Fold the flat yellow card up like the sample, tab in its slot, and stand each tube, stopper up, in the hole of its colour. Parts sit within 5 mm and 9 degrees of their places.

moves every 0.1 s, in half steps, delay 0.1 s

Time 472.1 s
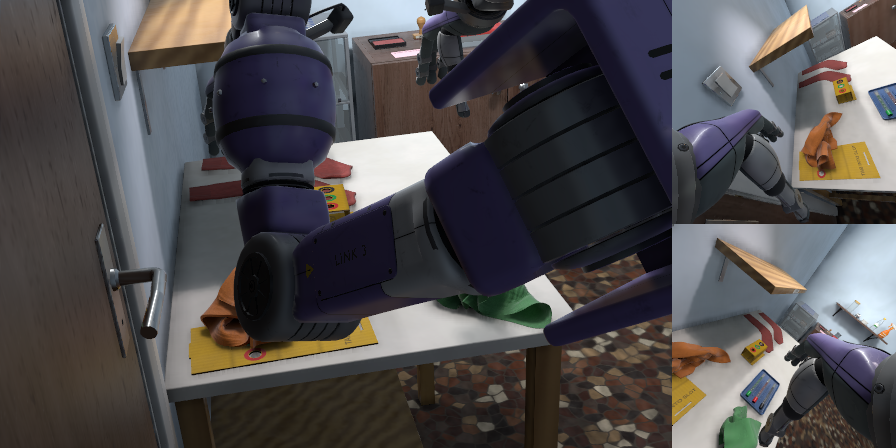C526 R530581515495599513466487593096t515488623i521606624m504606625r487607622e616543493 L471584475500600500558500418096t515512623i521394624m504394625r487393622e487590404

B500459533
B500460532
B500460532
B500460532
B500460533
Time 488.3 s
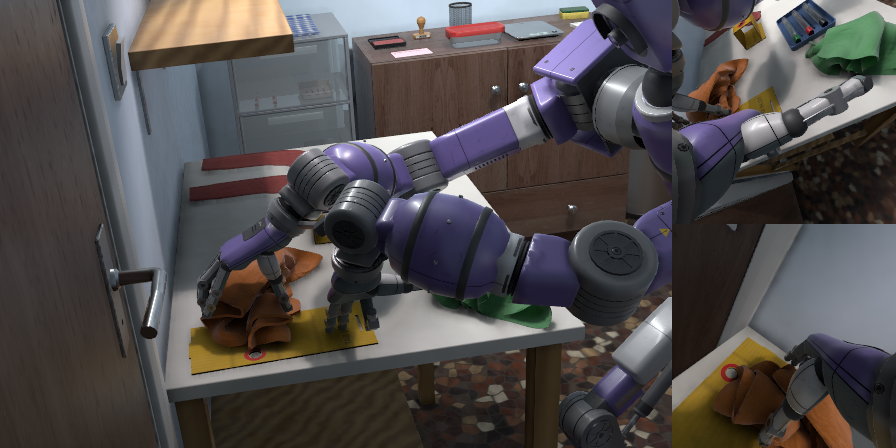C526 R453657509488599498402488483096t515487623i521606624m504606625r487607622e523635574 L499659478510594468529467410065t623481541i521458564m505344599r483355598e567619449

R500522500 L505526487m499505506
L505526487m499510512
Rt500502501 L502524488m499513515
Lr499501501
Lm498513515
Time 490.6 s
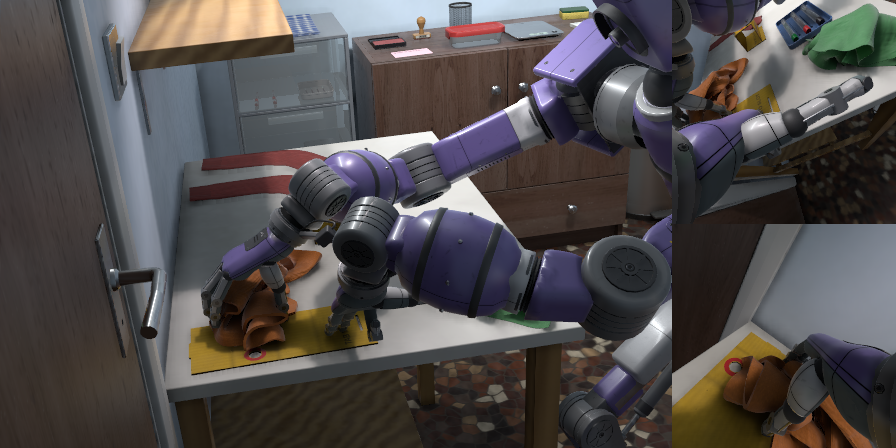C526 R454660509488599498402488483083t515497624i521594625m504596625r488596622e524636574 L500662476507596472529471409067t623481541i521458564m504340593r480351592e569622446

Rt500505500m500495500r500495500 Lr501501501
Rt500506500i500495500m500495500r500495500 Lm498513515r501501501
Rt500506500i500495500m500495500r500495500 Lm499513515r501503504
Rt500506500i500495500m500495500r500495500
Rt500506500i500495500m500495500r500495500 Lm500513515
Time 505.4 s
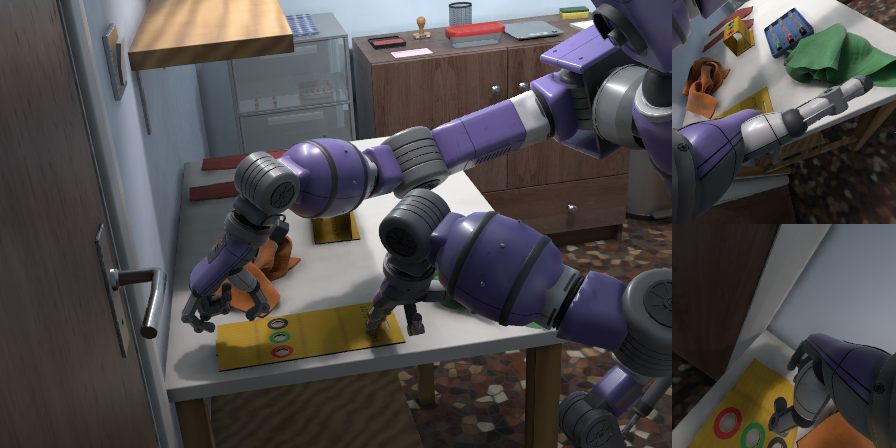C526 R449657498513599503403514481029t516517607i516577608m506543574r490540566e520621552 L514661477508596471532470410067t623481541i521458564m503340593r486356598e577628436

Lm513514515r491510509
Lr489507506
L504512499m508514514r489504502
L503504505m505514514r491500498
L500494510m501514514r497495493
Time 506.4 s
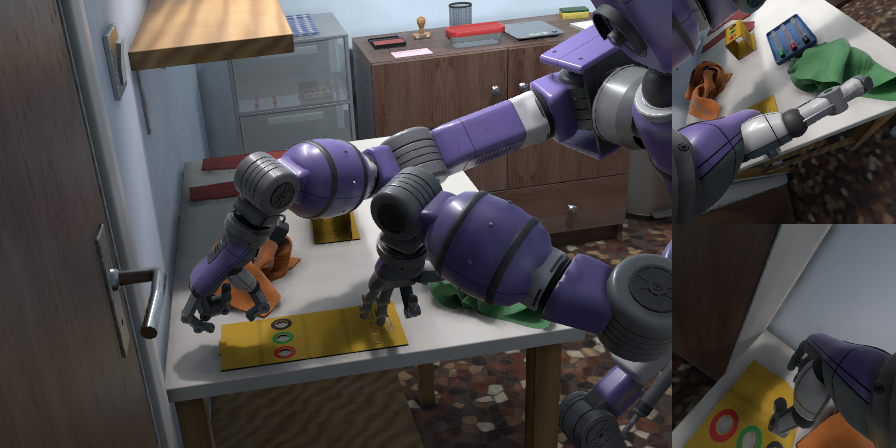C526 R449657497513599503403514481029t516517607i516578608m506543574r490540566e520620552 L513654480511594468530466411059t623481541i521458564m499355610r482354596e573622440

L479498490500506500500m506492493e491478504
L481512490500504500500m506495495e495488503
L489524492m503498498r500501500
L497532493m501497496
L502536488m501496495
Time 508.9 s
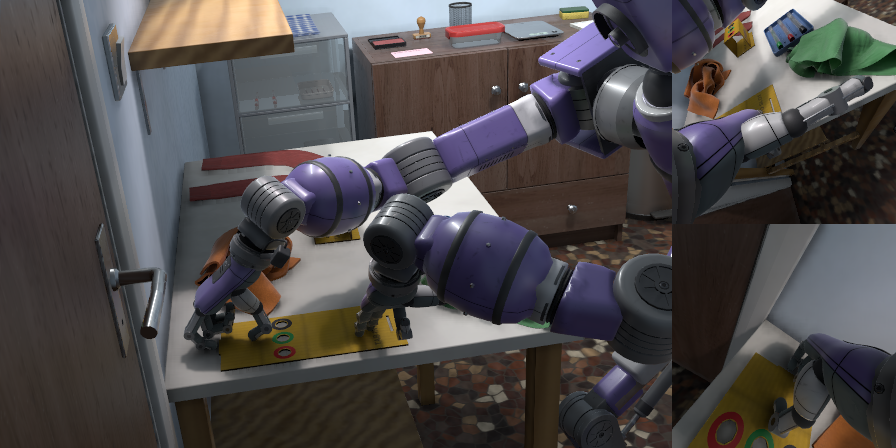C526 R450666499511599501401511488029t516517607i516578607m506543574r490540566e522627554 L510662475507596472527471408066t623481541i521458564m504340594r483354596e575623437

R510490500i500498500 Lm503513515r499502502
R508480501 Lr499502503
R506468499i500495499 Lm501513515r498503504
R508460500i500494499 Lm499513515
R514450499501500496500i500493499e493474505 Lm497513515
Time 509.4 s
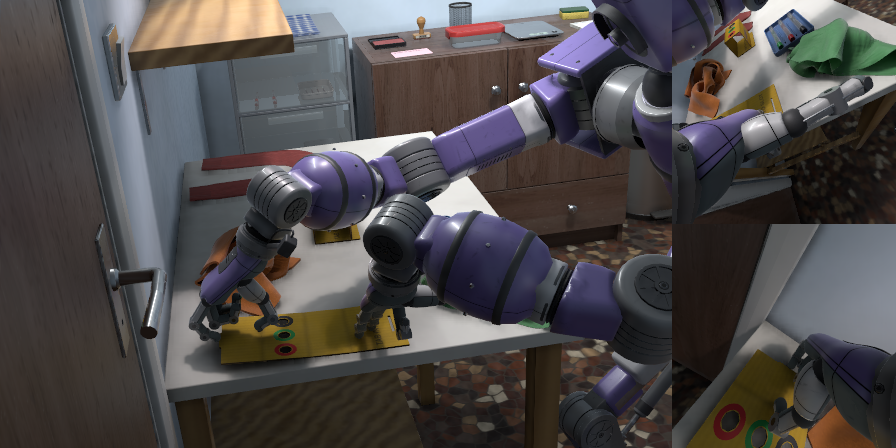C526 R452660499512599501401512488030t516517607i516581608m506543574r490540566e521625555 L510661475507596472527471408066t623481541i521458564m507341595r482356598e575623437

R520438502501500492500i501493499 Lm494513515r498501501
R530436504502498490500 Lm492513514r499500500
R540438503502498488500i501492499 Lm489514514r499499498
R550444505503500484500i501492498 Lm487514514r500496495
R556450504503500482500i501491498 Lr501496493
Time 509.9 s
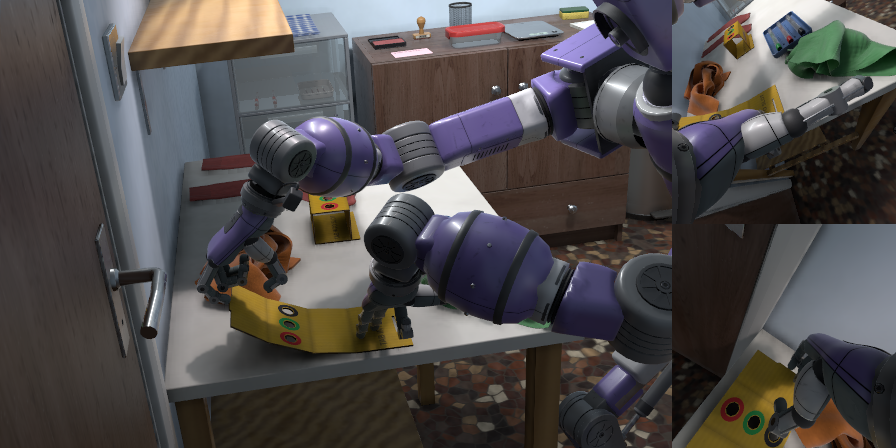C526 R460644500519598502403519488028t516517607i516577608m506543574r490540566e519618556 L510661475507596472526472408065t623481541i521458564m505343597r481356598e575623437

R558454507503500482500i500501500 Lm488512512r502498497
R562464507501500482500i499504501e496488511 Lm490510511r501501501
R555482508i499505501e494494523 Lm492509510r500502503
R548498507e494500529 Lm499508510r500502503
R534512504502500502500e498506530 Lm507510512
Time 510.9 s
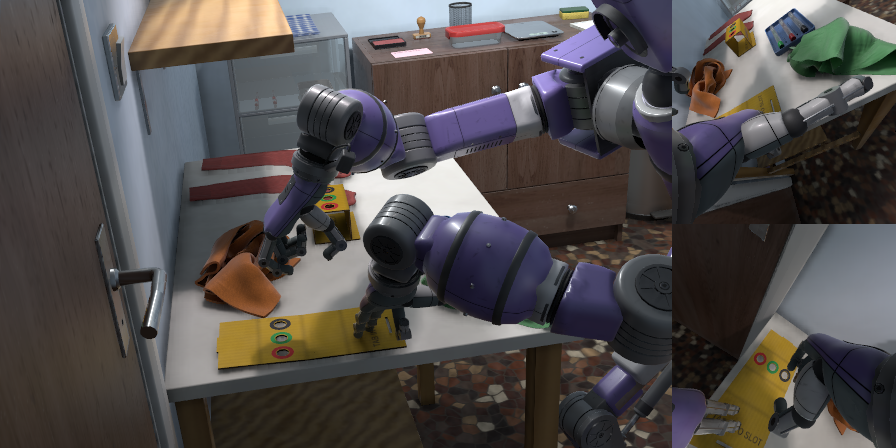C526 R479638502527596504404527489029t516517607i516577607m506543574r490540566e518618565 L509661475507596472529471409066t623481541i521458564m505342595r483355597e575624437

Lm509512513
Lm501510512
L505516497m493508511
R484504497500500502500 L504510503m487508511
R464510495499500506500 L500502508m486510512
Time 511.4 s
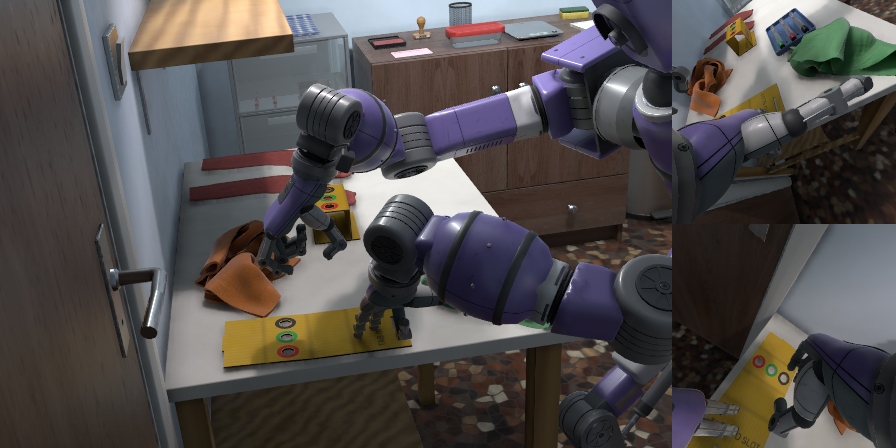C526 R479638502527596504404527489029t516517607i516577607m506543574r490540566e518618564 L510661475507596472528471409066t623481541i521458564m509341595r483355597e575623437

R444514494499500508500 L495494513m486514514
R430518491498502510500 L493484515m487514514
R427520490498502510500 L496474511m493514513
R428522491498502510500 L499466506m502509509
R436530492500502512500 L504468499496502497500m512499499
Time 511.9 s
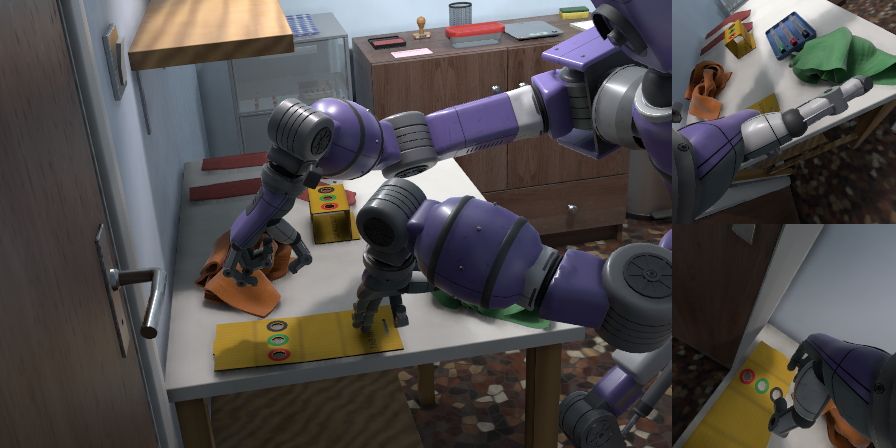C526 R462642500520598502403520489029t516517607i516577607m506543574r490540566e518615558 L509656478509594468527467409058t623481541i521458564m494357611r482355597e572619440

R446542494500502510500 L507480493498506498500m511491492
R452552495499500508500 L508500489498506500500m506490490
R456556494499500508500 L506514491500504500500m501493493
R468552496499500506500 L503526493500502500500
R480550496499500504500 L503532493m500498498
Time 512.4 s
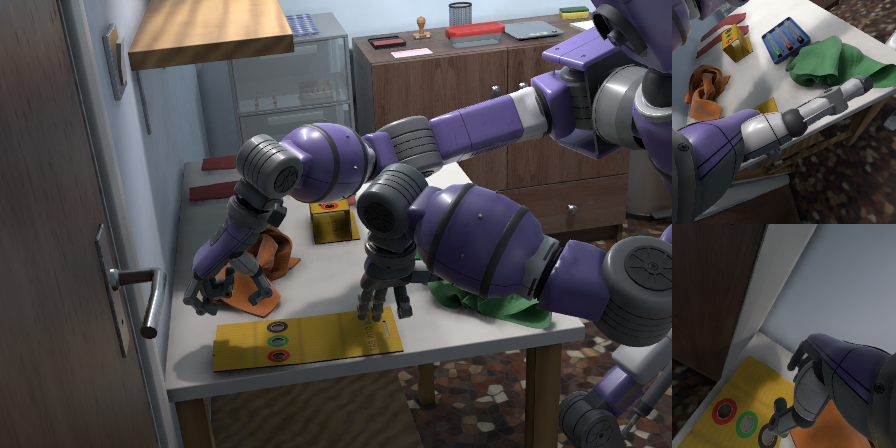C526 R449654498513599502401514490029t516517607i516577607m506543574r490540566e519617552 L510655476509594467523466409063t623481541i521458564m505348603r482355597e573620439

R490544500 L504532489
R496540499500500502500 L505530485
R500532500 L503526484m499502502
R500526500 L503526486m499507508e507504493
R498520500 L502522490m499513514
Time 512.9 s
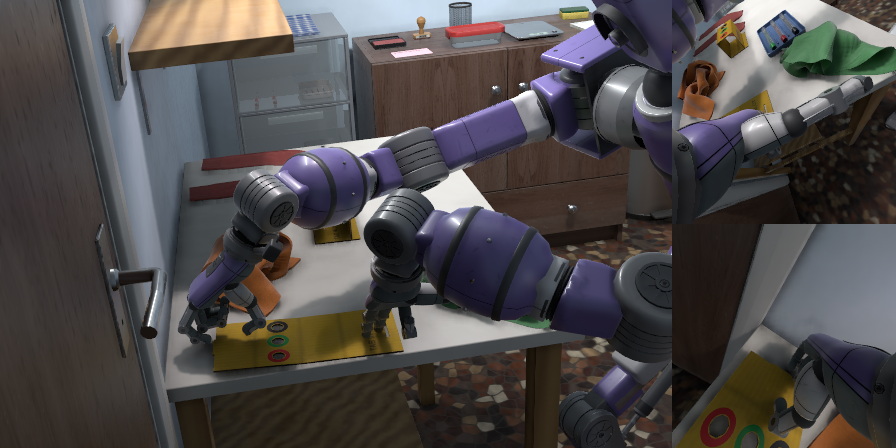C526 R447664498512599502401512490029t516517607i516577607m506543574r490540566e521621551 L511661473507595470523469408066t623481541i521458564m505341594r483355597e576623436

R498514498 L503518494m498513515r500501501
R500510500 Lm497513515r500502503
R500510500 Lr500502503
Lm498512514r500502503
Ri500501502 Lr500503503
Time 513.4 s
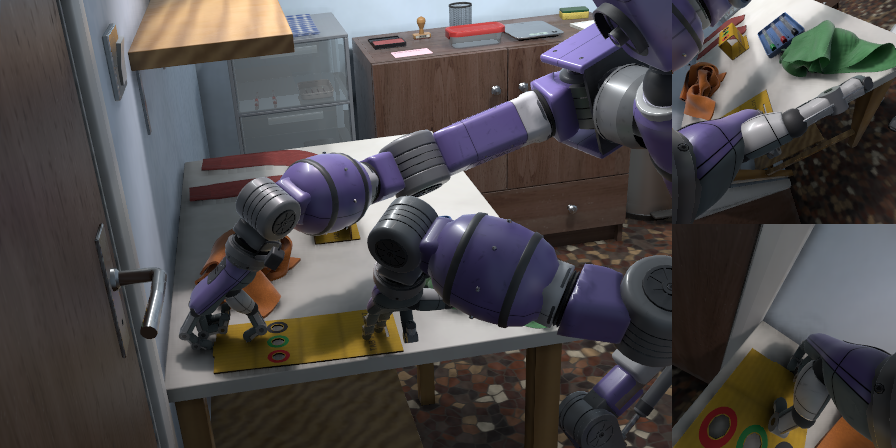C526 R447666498511599501401511490028t516517607i516576606m506543574r490540566e521622551 L511662473506596472523471407066t623481541i521458564m504341594r482355598e576623436

Lm499511513r501503503
Ri499502502 L500512498r501502501
L500508502489498494500m500511513r502502501
Ri499503503 L500506508489496494500m500510512
L503506515491494494500m501509512r502500500
L505508519491492496500r500498499
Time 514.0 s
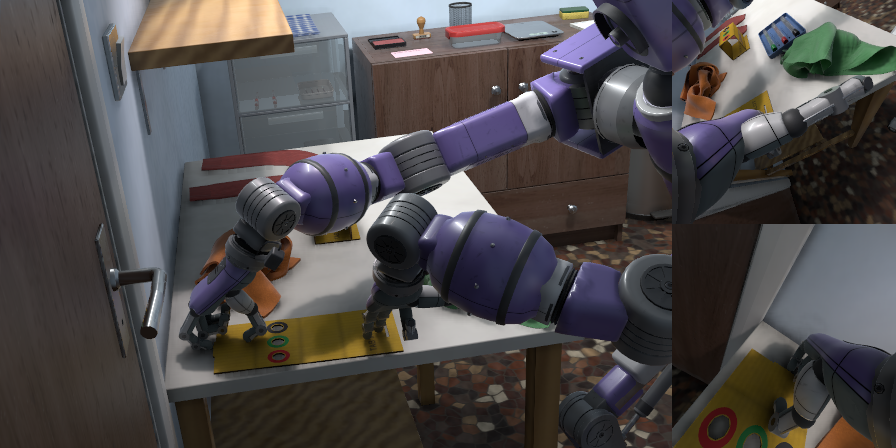C526 R447666498511599501401511490028t516517607i516576607m506543574r490540566e521622552 L511661474507595471525470408065t623481541i521458564m504344598r484357599e576623436

L504510523491492496500m502509510r499498499
L506512523491492494500m502510511
Ri499504503 L506512523491492494500m502507507r499500500
L503506519m503505505
L497498516m503500499
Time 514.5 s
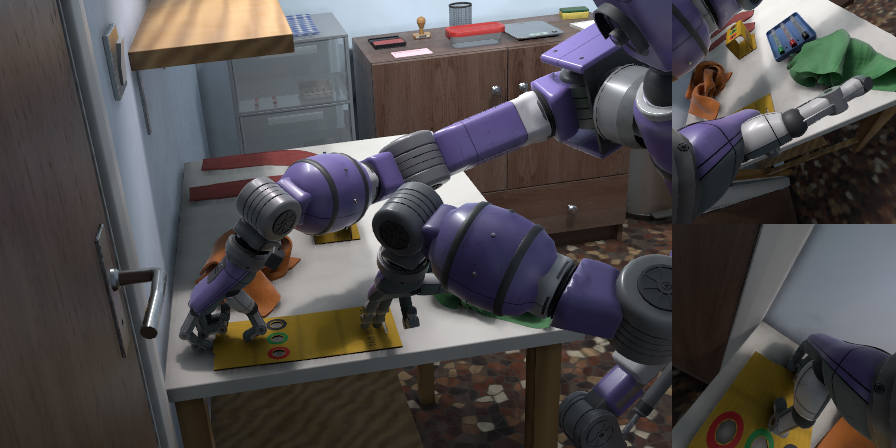C526 R447666498511599501401511490028t516517607i516576607m506543574r490540566e521622552 L513659480509595471532470410063t623481541i521458564m504348604r483355598e575624437

L496486511m503499498
Ri499505502 L497474507m503496494
L493472497496502497500m500497496
Ri499506502 L486480487498502498500m498498499
L481492482498504500500m497500501
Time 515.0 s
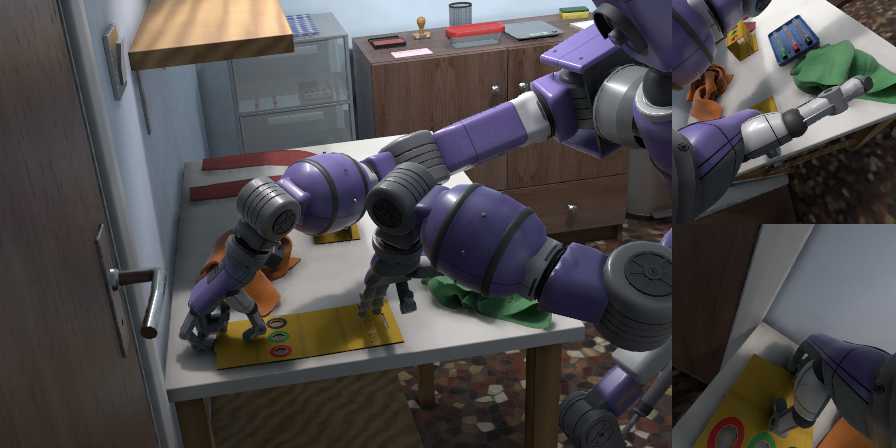C526 R447666498511599501401511490028t516517607i516576607m506543574r490540566e521622552 L512654481511594468530467411064t623481541i521458564m507346600r483355598e572619440

L483500483
Ri499506503 L488502488
Ri499507503
hold
hold
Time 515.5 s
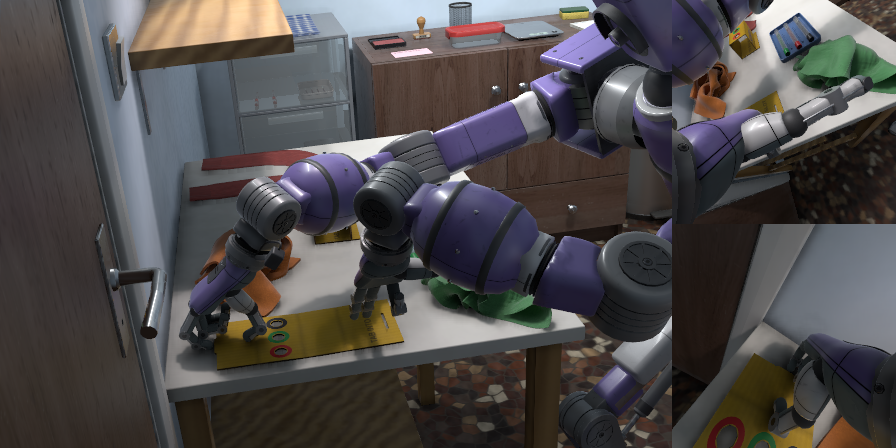C526 R447666498511599501401511490028t516517607i516576607m506543574r490540566e521622552 L509654478510594467529466411064t623481541i521458564m504346601r483355598e571618441

hold
Ri499507503 L498502498
hold
Ri499508503 L496504499
hold
L498502500
hold
R500510500
R498508500500498498500i499508503 L500508500500502498500
R498506500500494498500 L500514500
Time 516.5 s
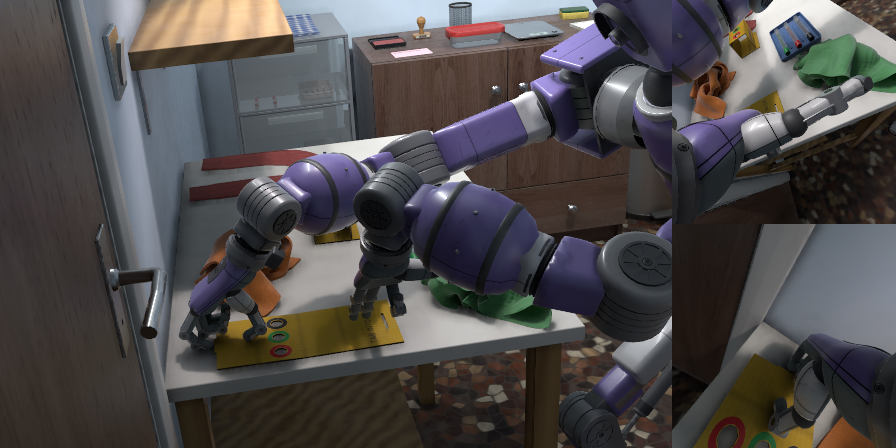C526 R447666498511599501401511490029t516517607i516577607m506543574r490540566e521622552 L509654478510594467529466411064t623481541i521458564m504346601r483355598e571619441

R498506502503494496500 L500522498500504500500
R498506502503496496500 L503524494
Ri499506502 L504526491500502500500
R500506502500498498500i499505502 L502522488
Ri499504501 L503524486m500502502
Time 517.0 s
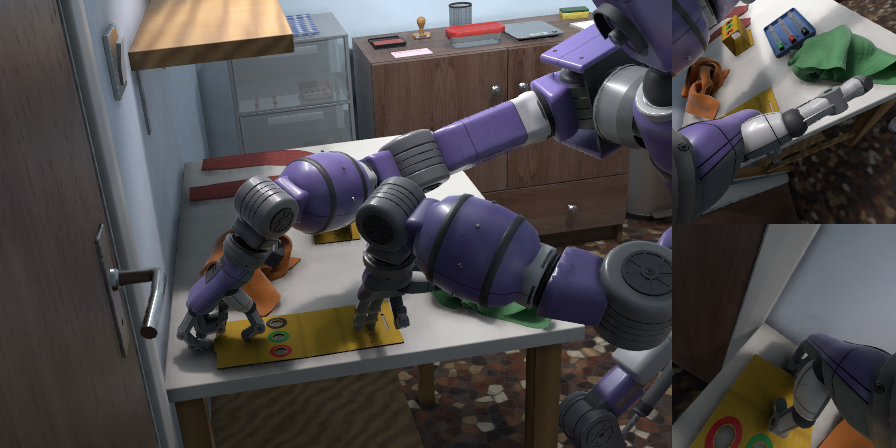C526 R446665498511599502402511486030t516517607i516580608m506543574r490540566e521621551 L509659477509594468527466410065t623481541i521458564m504344599r483355598e573622440

L503528484m500506507
R502508502i499502501 L505528485m500511512
R504508503i500502501 L505526487m499511513
R507506503i500500501 L504524489r500502502
R511508504 L502522490r500503504
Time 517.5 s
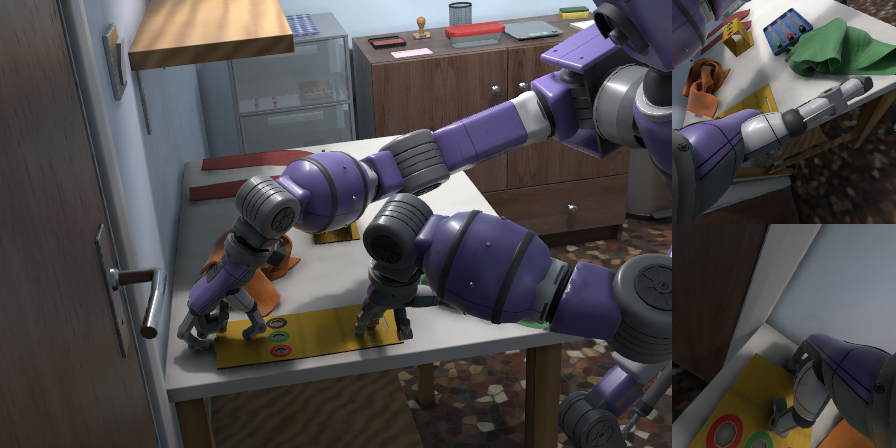C526 R447665498511599502402511485031t516517607i515581608m506543574r490540566e521622552 L510662475507596471527470408067t623481541i521458564m505340592r482354596e575624438

R513506505i500498500 Lm499512515r500505506
R511504504i500497500 Lr500507508
R508498501i500496500 Lm499513515r499506507
R506492501i500495499e497492507 Lr499506506
R504486501i501493499 Lm498513515r499505505
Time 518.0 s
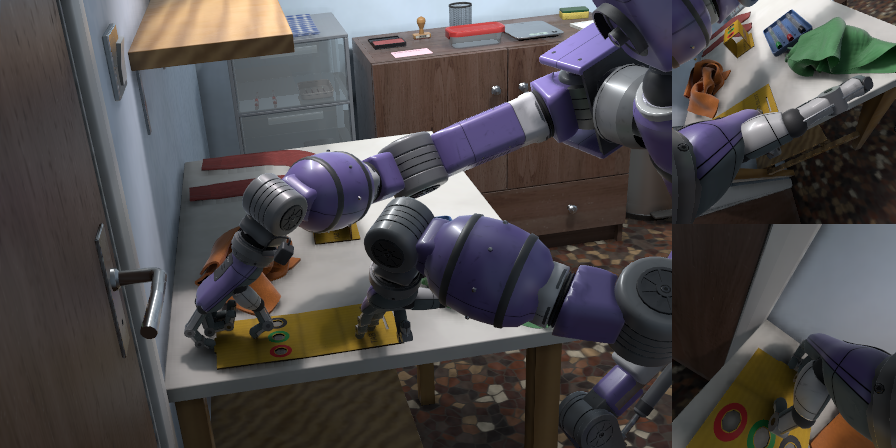C526 R450664499511599502402511485031t516517607i515583609m506543574r490540566e520623556 L510662475506596473527472408067t623481541i521458564m505340592r482354597e575624437

R504482501i501492498 Lm498511514r498503503
R506484499i501492498 Lm498509512r499504504
R506488499i501491498 Lm498508511
R504494499i502490497 Lm497510513r499506506
Ri502489497 Lm497511514r499507507
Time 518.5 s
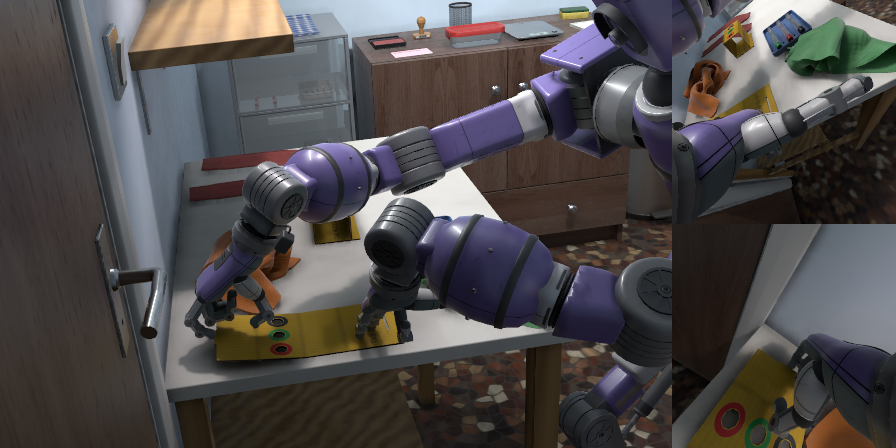C526 R450660499511599502402511486031t516517607i515582609m506543574r490540566e520621556 L510662474506596473526472408067t623481541i521458564m505339592r482354596e575624437

Ri502488497 Lm497513515r499508509
R505502497 Lm497513515r499509510
Ri501488497 Lm497513515r500508509
R507494497i501487497 Lr500508509
R510482500500502498500i502487497 Lm497510513r500507507
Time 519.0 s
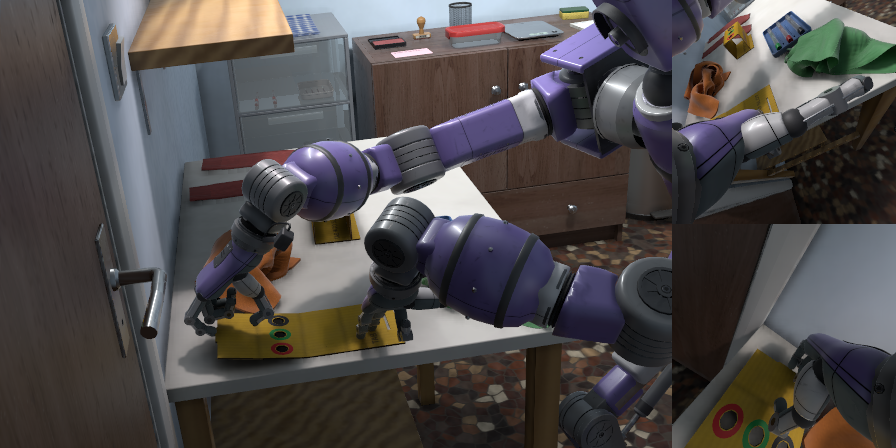C526 R450660499511599502402511486030t516517607i516580608m506543574r490540566e520621556 L510662475506596473526472408066t623481541i521458564m505341594r483356599e576624437

R514466501501502496500 Lm496509512r499506506
R518454499501500494500i502487496 Lm495509511r498501501
R526452501502500490500 Lm494513514r497500499
R534452502502500488500 Lm493513515r496498497
R540454503503498486500i501490498 Lm492513515r496497495
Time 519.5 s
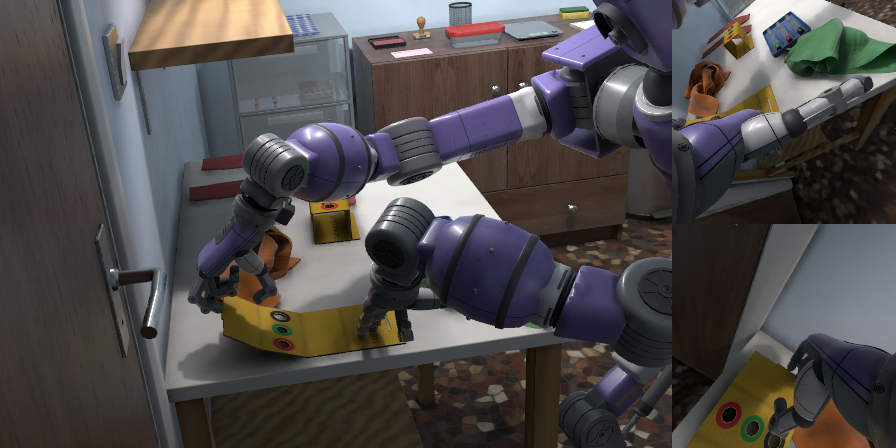C526 R454648500515599502402515487028t516517607i516576606m506543574r490540566e518616557 L510662474506596473526472407066t623481541i521458564m505340594r483355597e576624437

R544458502503498486500i501492500 Lr496499497
R548464503503500486500 Lm492513515r499501500
R550468505503500484500i500499502 Lr502502503
R549470509501500484500i499507502e495486513 Lr503501503
R551474508501500486500i498509502 Lm493513515r504501503
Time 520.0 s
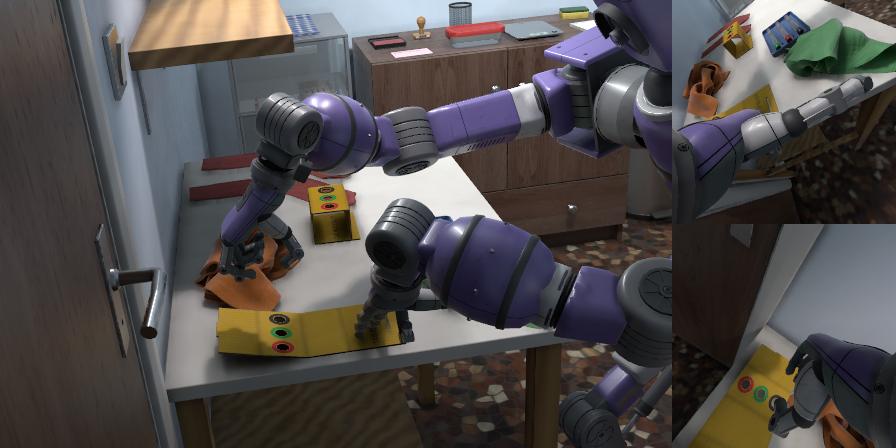C526 R467637501526596504404527487024t516517607i517568606m506543574r490540566e518613560 L510662474506596473526472408067t623481541i521458564m504340593r480354595e576625437

R548488507 Lm494513515r505503504
R538504505i499504501e499504528 Lr507504505
R526516505502500502500e498502532 Lm495513515r508505506
R516518503501500506500e499504526 Lr507506506
R508514500499498504500e501506516 Lm494513515r505504504
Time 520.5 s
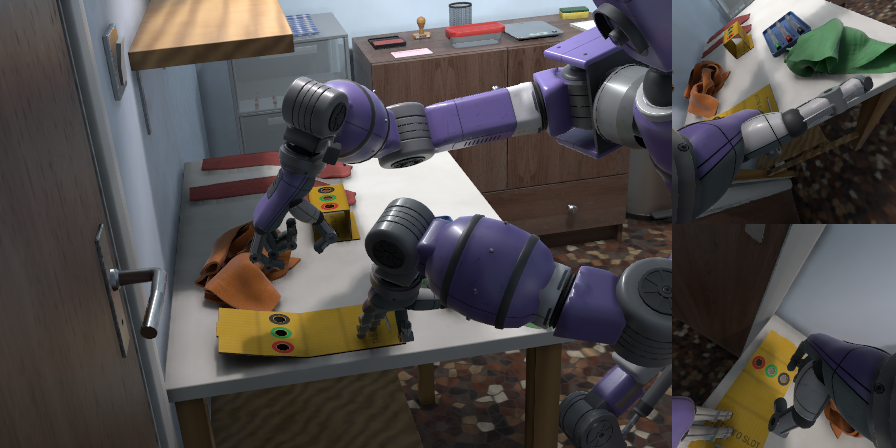C526 R478636503528596504405529488029t516517607i516577608m506543574r490540566e517614567 L510662474506596473526472408066t623481541i521458564m505341594r484355598e576625437

Lm493513515r503501501
R498504500500500500500 Lm492513515r500502501
Lm491513515r498501501
R496502499 Lm491513515r496501500
R476506498 Lm491513515r495502501
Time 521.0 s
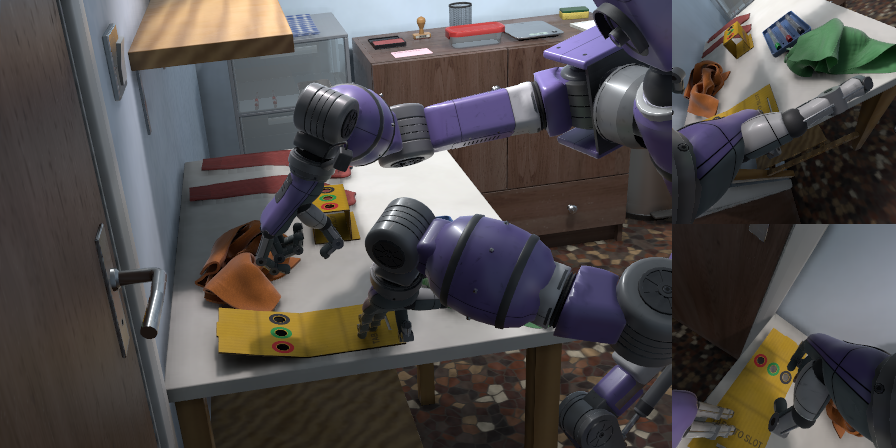C526 R478638503527596504405527487029t516517607i516577608m506543574r490540566e517615567 L510662474506596473526472408067t623481541i521458564m504340593r483355597e576624437

R452510493500500502500 Lr495502502
R429516489499502504500 Lr496503504
R413520488499502506500 Lm494513515r499505507
R411532487499500506500 Lm495513515r502505506
R419546489499500506500 Lm496513515r504505506
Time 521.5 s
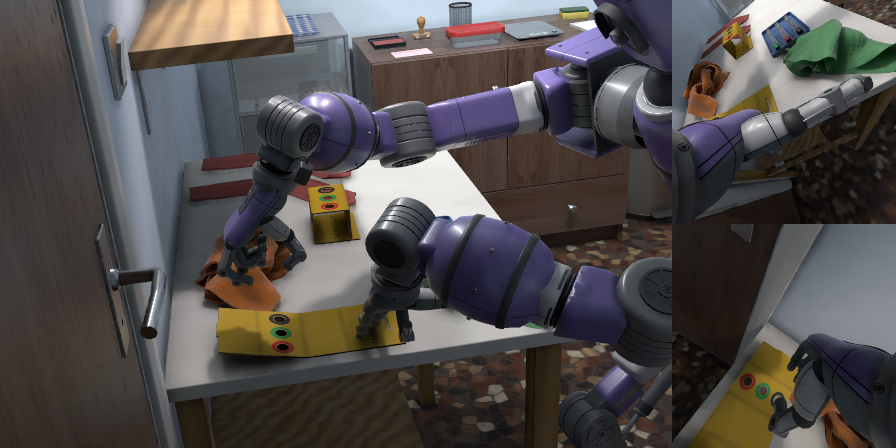C526 R462641501525597503404525488029t516517607i516577608m506543574r490540566e517612561 L510662474506596473525472407067t623481541i521458564m503340593r480355598e576624437

R430556491499500508500 Lm497513515r506504505
R442560493 Lm498513515r507503504
R463560493499500504500 Lr507503502
R480556496 Lm496513515r505496494
R492550499 Lm494513515r503495493
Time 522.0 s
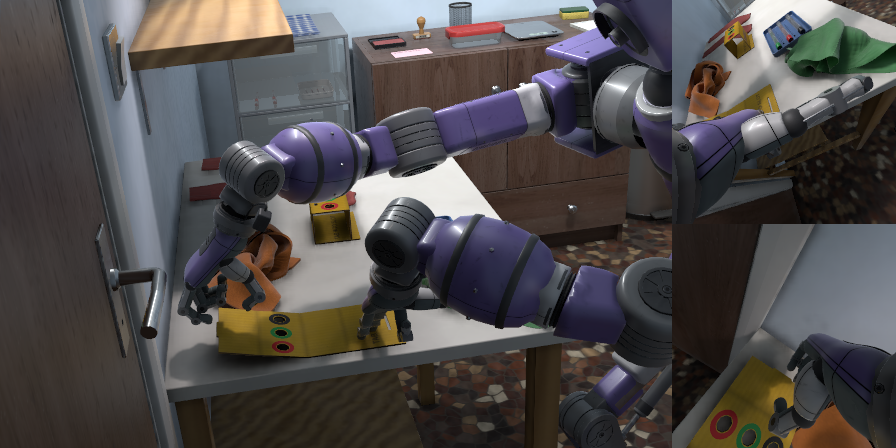C526 R448657499521598503403521487029t516517607i516577608m506543574r490540566e520612547 L510662474506596473527472408066t623481541i521458564m506341594r484356599e576624437

R502542500 Lm492513515r501495493
R512528500500500498500 Lm491513515r498495493
R520518502501500496500 Lm490513515r494496493
R524504502501500494500 Lm490513515r491496493
R524492504501500492500 Lm490513515r496498497
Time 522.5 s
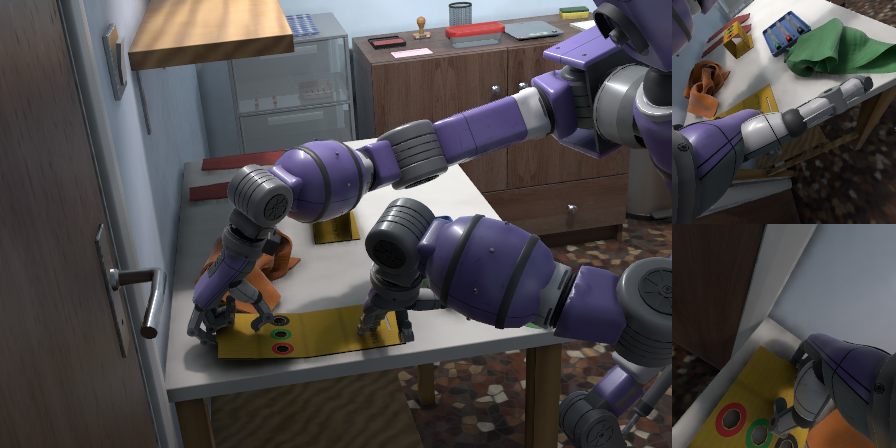C526 R452663500523597503404523487030t516517607i516579608m506544575r490540566e520618552 L510662474506596473526472408067t623481541i521458564m504340593r481351593e576624437

R522474502 Lm491513515r500500499
R520458502i501496498e492484521 Lr503501502
R528444503i501494498 Lm492513515r503504505
R536438505501500496500 Lm493513515r502504505
R546440505i501491497 Lm494513515
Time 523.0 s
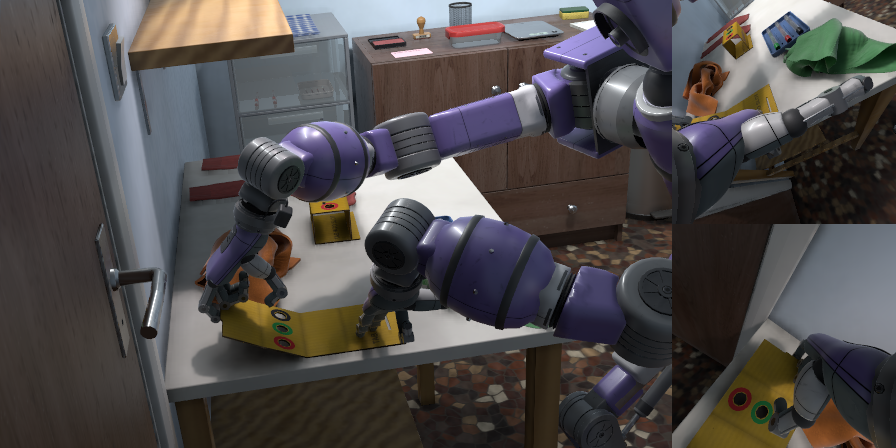C526 R459650501525597504404525487032t516517607i515584609m506543574r490540566e518614558 L510662474506596473526472407067t623481541i521458564m503340593r482353595e576624437

R556446506i501489497 Lm495513515r501504505
R564456508499500496500i501487496m500502501 Lr502505506
R568466509i502485496 Lm496513515r502507507
R564476508i502482496m500503503
R552486506i503480495m500504505 Lm495513515
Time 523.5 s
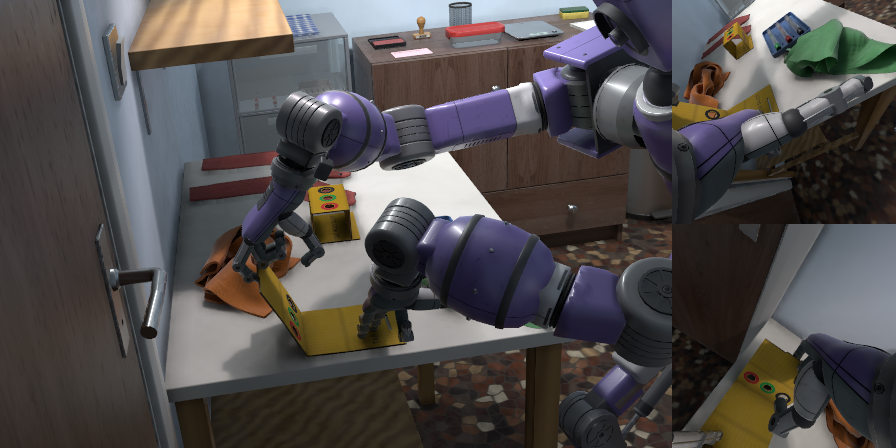C526 R475638503525597503404525488033t516517607i515588608m507541570r490540566e517615566 L510662475506596473526472407066t623481541i521458564m505341594r483356598e576624437

R530496504i503478494 Lr499505505
Ri503476494m499505507 Lm494513514r498503504
Ri504474493m499506507 Lm493513514r497502503
Ri504473492 Lr497502503
Ri504471491m499507508 Lm492512513r497501502
